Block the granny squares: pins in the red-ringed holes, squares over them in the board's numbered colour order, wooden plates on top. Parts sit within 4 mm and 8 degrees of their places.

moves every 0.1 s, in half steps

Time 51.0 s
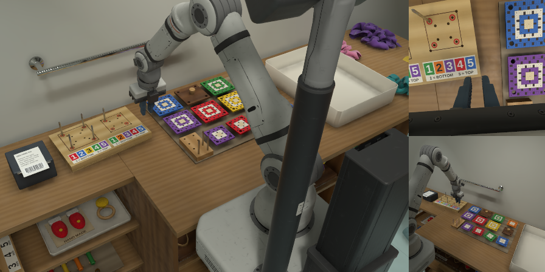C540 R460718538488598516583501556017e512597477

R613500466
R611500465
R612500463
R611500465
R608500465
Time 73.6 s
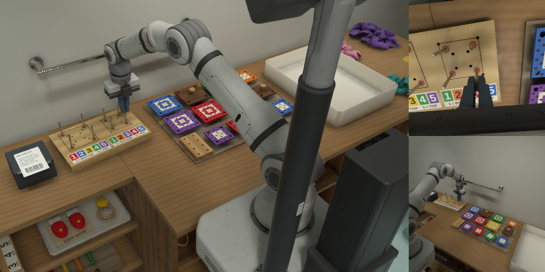C540 R436726549500600500583500555005e494625490

R500532500
R500534500
R500536500
R500526500
hold
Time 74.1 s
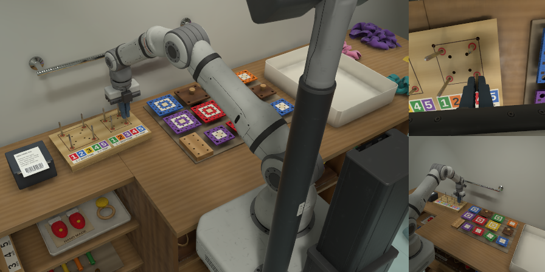C540 R436731549500600500583500555005e493628491

hold
R500508500498500499512
R500502500
R500500500500500500500
hold
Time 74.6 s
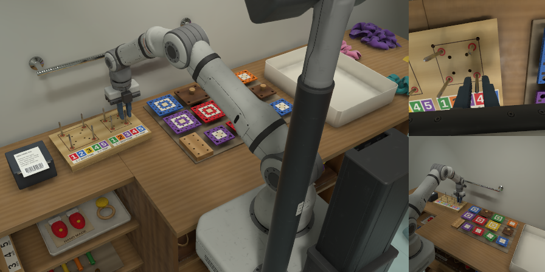C540 R436732549501600499583500555017e493628491

hold
hold
hold
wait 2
R501482498
R504462500500500500540
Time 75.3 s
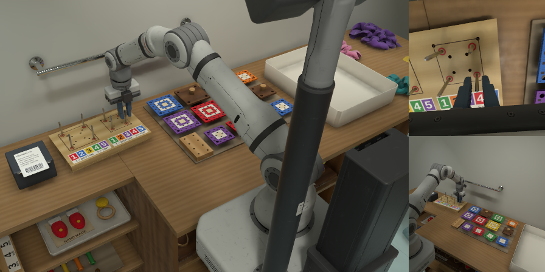C540 R436730549500600500583500555017e494627491

R517440503500500500540
R536434510500500500540
R566452519502500501540
R592480526502500501540
R604498529502500501540
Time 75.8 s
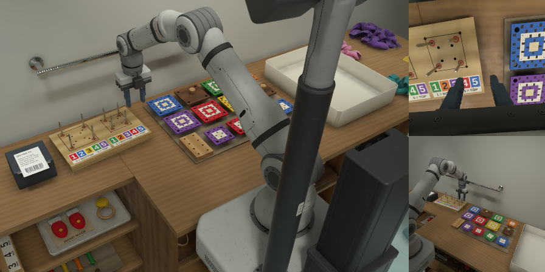C540 R449718552500600501583500555048e502615490

R605500532502500501540
R604500529502500501540
R604500529500500500540
R606500530500500500535
R606500530502500501500
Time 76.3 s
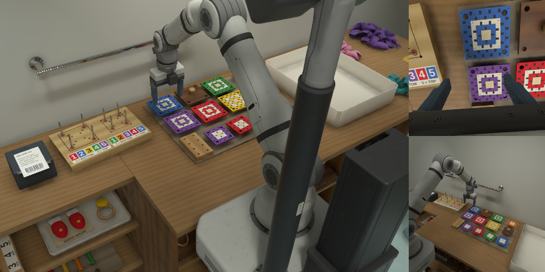C540 R476718560498600501583501556093e517607493

R606502530
R604502529503500499500
R603506531503500499500
R600514528
R581538524
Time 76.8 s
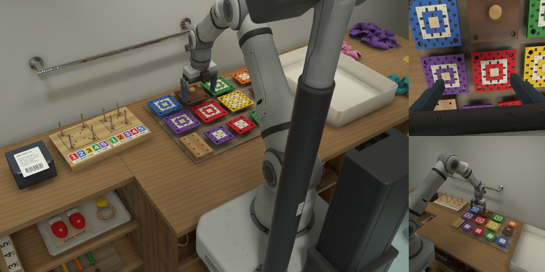C540 R503720567497600503583500556110e531604497

R558562517
R530564509500500500500
R512548503
R503524499
hold
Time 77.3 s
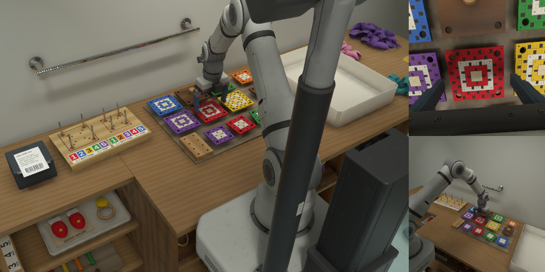C540 R511733569497600503583501556110e533610503

R500500500
hold
R500502500
R498510499
R497522501
R497528501
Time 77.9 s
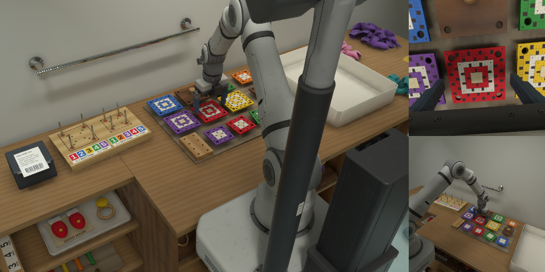C540 R511735569497600503583500556110e533611504

R499526502
R500516500
hold
hold
R500498500502500501483
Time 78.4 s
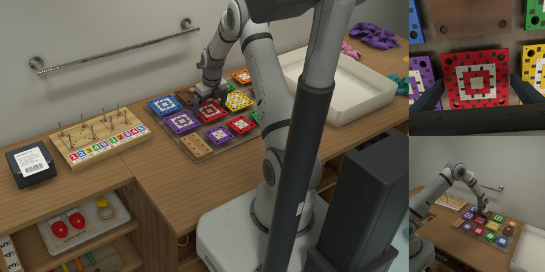C540 R511739570497600503583500556110e532614505

hold
R500500500500500500500
hold
hold
hold
R501482498
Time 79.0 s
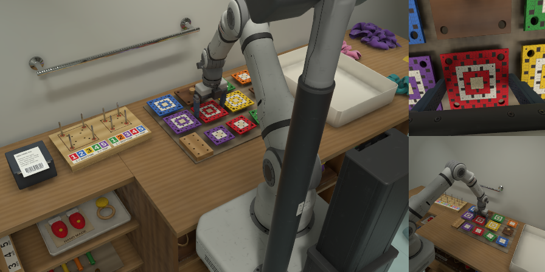C540 R511739570497600504583500556103e532614505

R499458497
R495428497
R485410493
R458416484
R428438472
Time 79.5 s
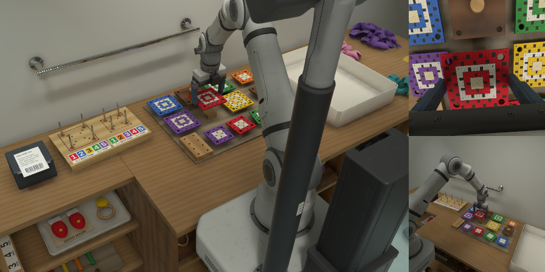C540 R507722568497600504583500556103e532604497

R404468465500498500500
R395488461
R391498459500498500500
R391500459500498500500
R392502457
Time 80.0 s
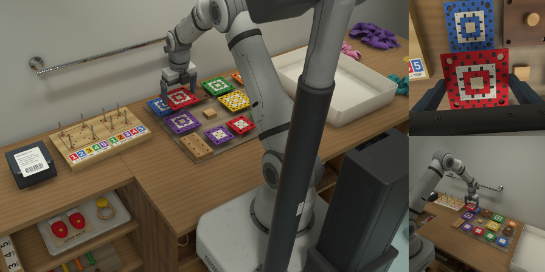C540 R480717558498600504582500557103e519604491

R392500457499498502500
R391500459
R391500459500498500500
R391500459500498500500
R392498457
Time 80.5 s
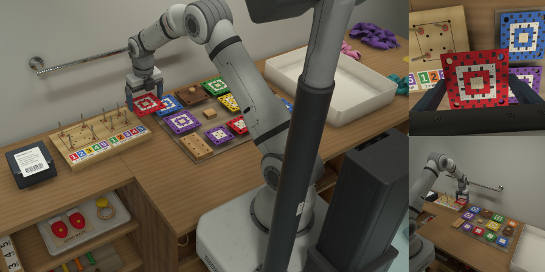C540 R452718548498600504581500558103e505609486

R393498460499498502500
R393500460
R391500459502498501500
R392500457502498501500
R392500457
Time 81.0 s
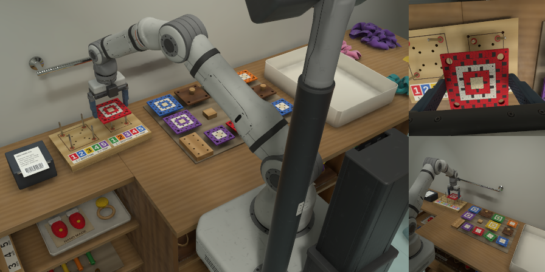C540 R424717538498600504581499559103e490620481

R393500460499498502500
R395500461
R405504463500498500500
R436518475
R466528486
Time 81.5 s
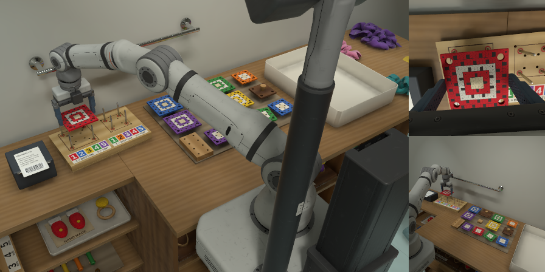C540 R399719529498600504580499560103e477639478

R488520497
hold
R500500500
hold
R502502501
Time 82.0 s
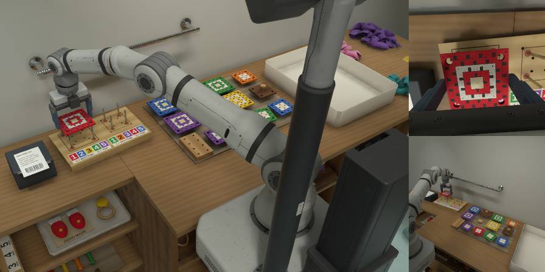C540 R398722528498600504580500560103e476642478

R503510499
R503518499501498503500
R501526498
R500532500500500500500
R500540500
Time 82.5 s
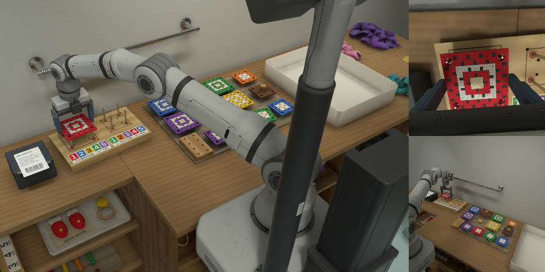C540 R398727528497600504579500561103e475643478

R500544500
R500542500
R500538500
R500528500
R500518500
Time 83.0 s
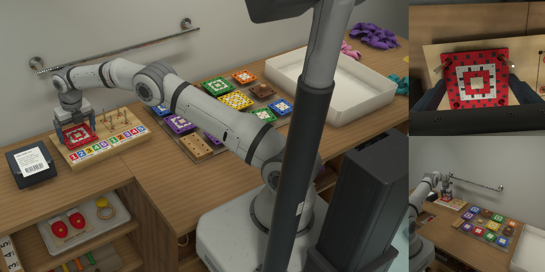C540 R398738528497600504579500561103e474649479

hold
R500502500
hold
hold
R503500499500500500510
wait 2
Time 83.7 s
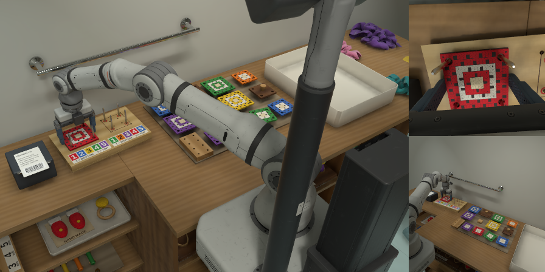C540 R398738528497600504579500561104e474649479

hold
hold
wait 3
R500480500
R500458500
R500428500
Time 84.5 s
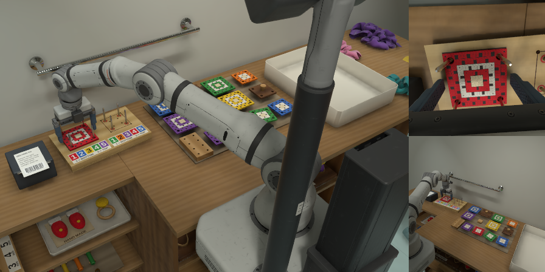C540 R398736528497600504579500561110e475647479

R507414504
R531420522
R561444542
R580472556500502500500
R588490563500504500500
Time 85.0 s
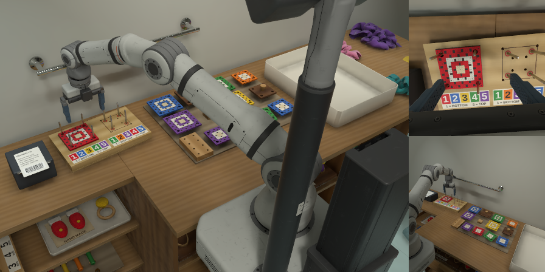C540 R408718535497600504580500560110e482632481

R593500566
R592500568
R593500566500502500500
R591502565500504500500
R593500566
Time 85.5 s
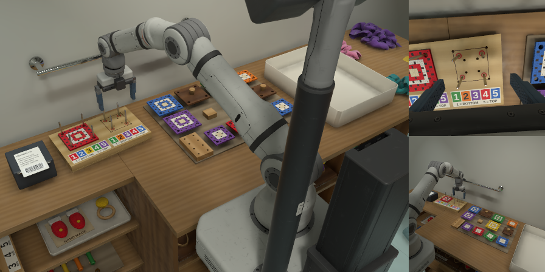C540 R432718552496600504581501558110e495623489

R593502566501502498500
R593500566501502498500
R591500565
R591504565498504499500
R588514563
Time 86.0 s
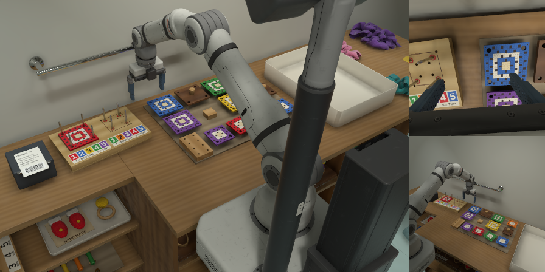C540 R457719569497600504582501557110e507621498

R574538552
R554560538
R530564521
R511550509
R502526501
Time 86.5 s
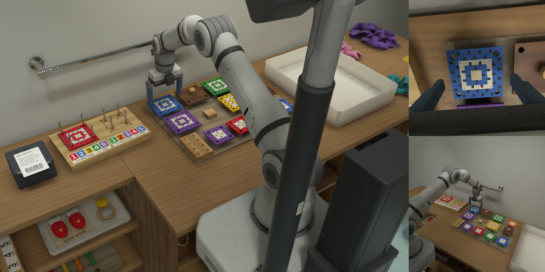C540 R469731578497600503583501556110e512628505

hold
hold
hold
R498512499
R498522499
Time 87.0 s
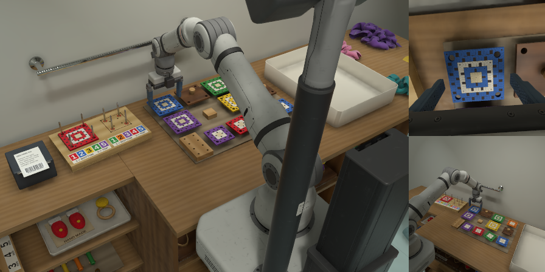C540 R469734578497600503583500556110e511629506

R498530499
R498526499
R498516499
hold
hold
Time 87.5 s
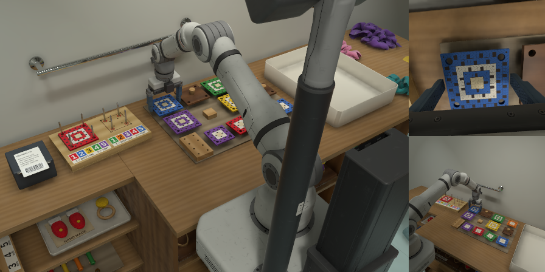C540 R468739578497600503583500556110e510632507

R500498500502502501483
R500500500
R501500498500500500500
hold
hold
R500500500
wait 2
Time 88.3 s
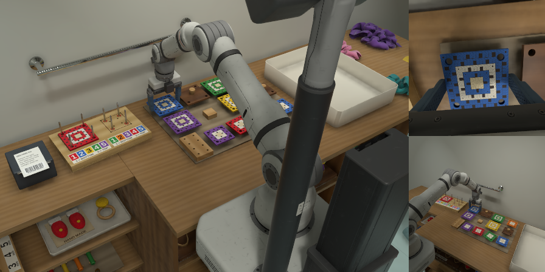C540 R468739578497600504583500556103e511632506

R500482500
R500458500
R495426497
R487408490
R462416470
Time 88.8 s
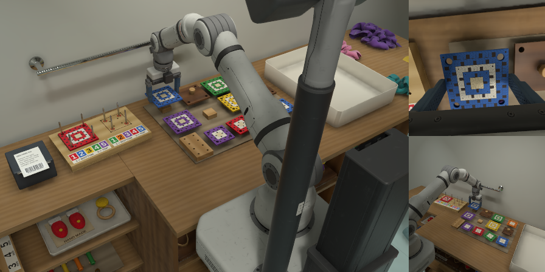C540 R467726577497600504583500556103e512625503

R434438450500498500500
R414468438
R407488434500498500500
R406500431500496500500
R405500430
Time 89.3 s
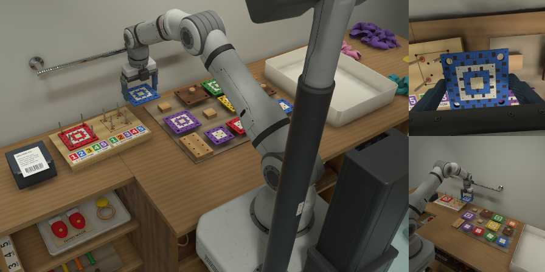C540 R446717562497600504582500557103e502621494

R405500430
R404500431500498500500
R404500431499496502500
R404498431
R406498431500498500500
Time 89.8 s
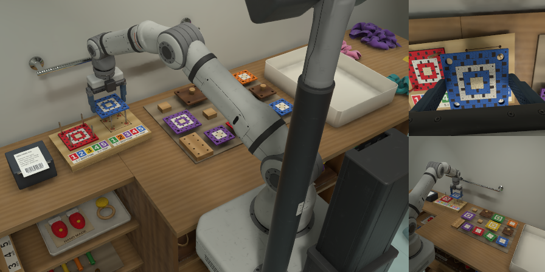C540 R421717544497600504581500559103e489626485

R406500431500498500500
R407502434500496500500
R416504439
R442516457
R469528478
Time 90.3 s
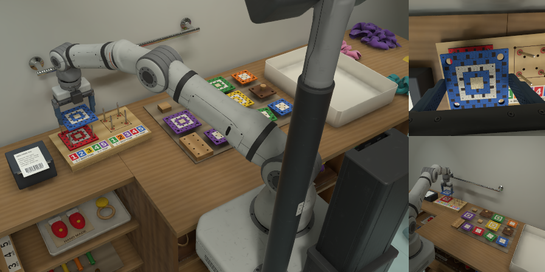C540 R399719529498600504580499561103e477638478

R490524494
hold
hold
hold
hold
hold
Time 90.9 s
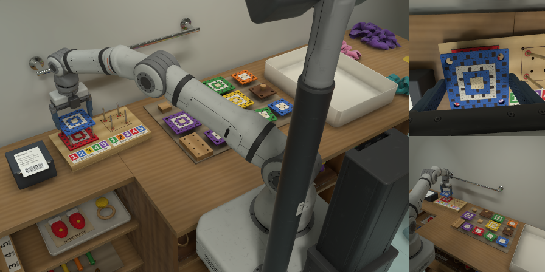C540 R398722528497600504579500561103e476641478

R500508500
R500518500
R500526500
R500528500
R500534500
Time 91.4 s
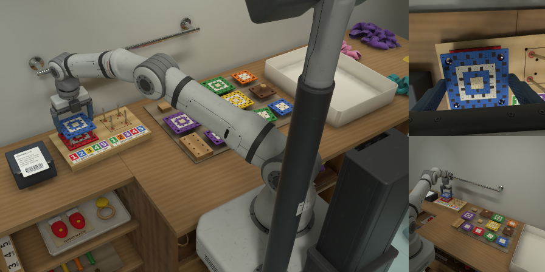C540 R398727528497600504579500561103e475643478

R500540500
R500540500
R500532500
R500524500
R500516500
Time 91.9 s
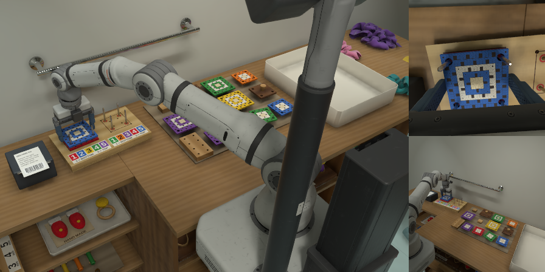C540 R398736528497600504579500561103e474648479

R500508500
hold
hold
R500500500500500500510
hold
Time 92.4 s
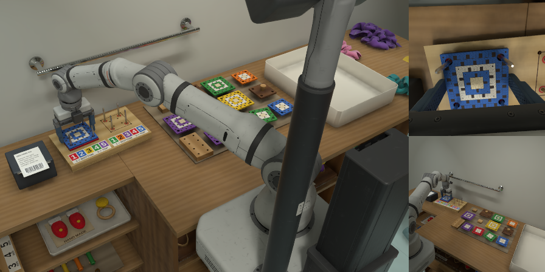C540 R398737528497600504579500561105e474649479

hold
hold
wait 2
R503480499
R503458499
R504426500
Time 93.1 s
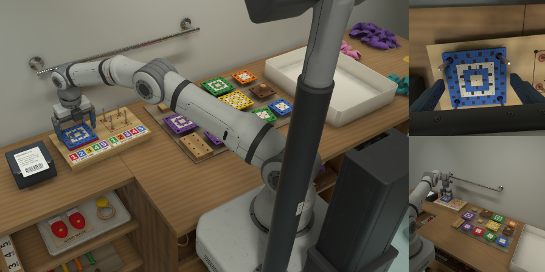C540 R398733528497600504580500561110e475646478

R511412505
R544426520
R578456534
R600480543
R606492546500502500500
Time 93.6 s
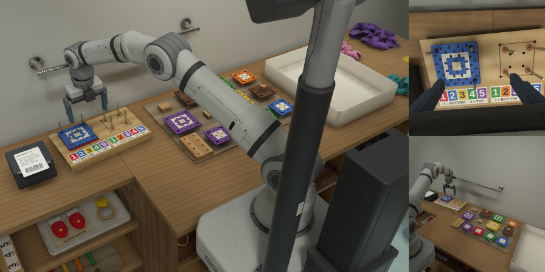C540 R412718534497600504580500561110e484627480

R607500547
R607500547
R606500546
R606500546500502500500
R606500546
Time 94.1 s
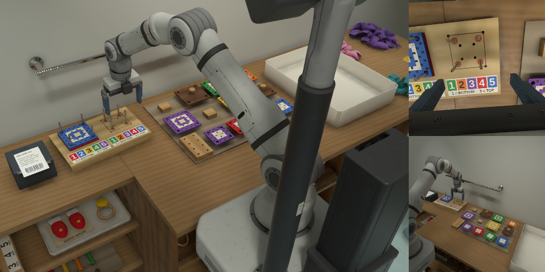C540 R437718545496600504580500560110e499614486

R606500546499502497500
R606500546499502497500
R606500546
R607500547500502500500
R608500545
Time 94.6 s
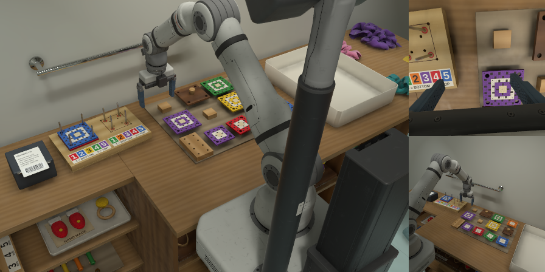C540 R467718558497600504581501558110e513608491

R606500546
R606500546501502498500
R606500546
R606500546
R606500546500502500500
